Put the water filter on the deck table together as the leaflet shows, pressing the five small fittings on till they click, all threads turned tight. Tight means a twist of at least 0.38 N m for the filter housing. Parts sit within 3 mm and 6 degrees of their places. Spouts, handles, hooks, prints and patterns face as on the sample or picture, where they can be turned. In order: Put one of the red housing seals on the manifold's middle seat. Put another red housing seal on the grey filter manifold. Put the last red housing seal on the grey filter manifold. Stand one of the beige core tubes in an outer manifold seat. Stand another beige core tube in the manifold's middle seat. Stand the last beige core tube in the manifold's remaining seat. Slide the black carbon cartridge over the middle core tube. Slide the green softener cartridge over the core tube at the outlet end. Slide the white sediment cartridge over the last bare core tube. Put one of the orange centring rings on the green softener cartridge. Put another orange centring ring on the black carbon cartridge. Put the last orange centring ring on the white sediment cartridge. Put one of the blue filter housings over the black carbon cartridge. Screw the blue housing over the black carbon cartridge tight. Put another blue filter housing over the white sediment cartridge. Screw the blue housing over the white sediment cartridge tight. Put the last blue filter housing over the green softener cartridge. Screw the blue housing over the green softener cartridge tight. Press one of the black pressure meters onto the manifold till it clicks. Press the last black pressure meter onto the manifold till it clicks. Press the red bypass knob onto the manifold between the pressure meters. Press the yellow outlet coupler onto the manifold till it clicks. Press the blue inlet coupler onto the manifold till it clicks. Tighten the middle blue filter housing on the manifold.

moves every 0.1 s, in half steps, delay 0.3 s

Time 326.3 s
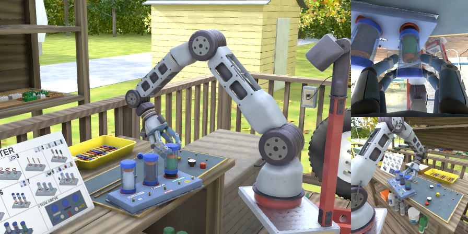C514 R497631638554574459559501581043t519471646i518530646m482529646r482471646e528528625

R500508500
R500508500
R500500500t499522493i501467487m501468488r501531488
hold
hold
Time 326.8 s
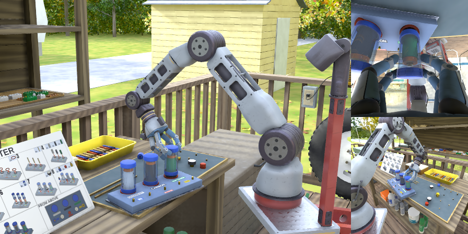C514 R497633638554574459559501581043t519472646i518530646m482529646r482471646e527528625

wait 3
R501500498t500515496i501476493m501477493r501523493
Rt500505499i500493499m500493499r500507499
Rt500499500i500501500m500500501r500499500
Rm500501500
Rt500499500r500499500
Rt500499500i500500499
Rt500497500i500502500m500502500r500497500
Rt500492500i500507500m500507500r500492500
Rt499490500i500509500m500510500r500491500
Rt500493500i500507500m500507500
Rt500497500i500502500m500503500
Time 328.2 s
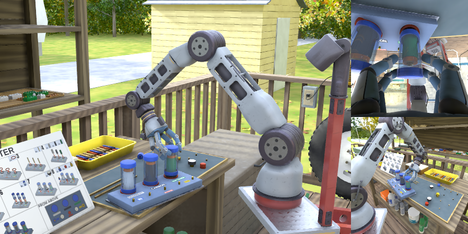C514 R497632638554574460559501581049t519469646i518533646m482532646r482469646e527528625

hold
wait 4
R500498500501500502500
R500496500507500511500
R502492499516500522500
R505488497524500532500
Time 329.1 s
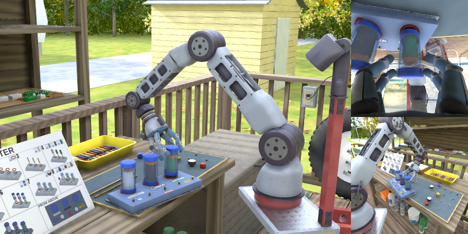C514 R497632638554574459559501581065t519460646i518540646m482540646r482460646e527528625

R506484495530500538500
R506484495533500543500
R506484495534500546500
R507486496531500543500
R506488495527500535500
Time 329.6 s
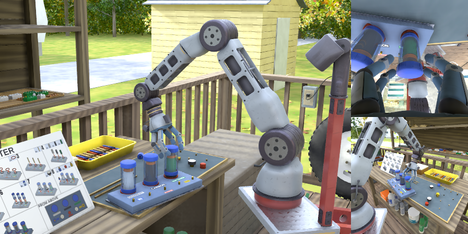C514 R497631638537589473559501581065t519460646i518540646m482540646r482460646e539517617

R503492497519500527500
R501494498514500517500
R500498500506500508500
hold
hold
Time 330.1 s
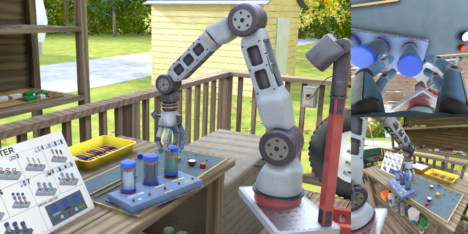C514 R497628637503600497558500581065t519460646i518540646m482540646r482460646e560505604

hold
hold
R500500500500472500500t500502500i500498500m500498500r500502500
R500500500500442500500t500505500i500495500m500495500r500505500
R502500501500416500500
R502500501500398500500t500504500i500495500m500495500r500504500
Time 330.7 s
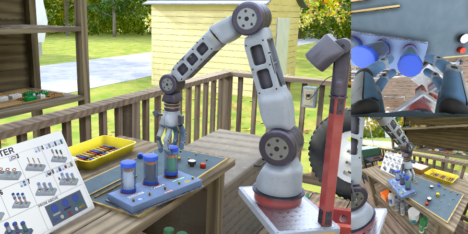C514 R497627638500600500558500581065t519460646i518540646m482540646r482460646e562504603

R500500500502388501500t500504500i500494500m500494500r500506500
R500500500502386499500t500501500i500499500m500499500r500501500
R500500500501388498500t500503500i500496500m500496500r500504500
R499500502500388500500t500500501i500501500m500501500r500499500
R500500500500386500500
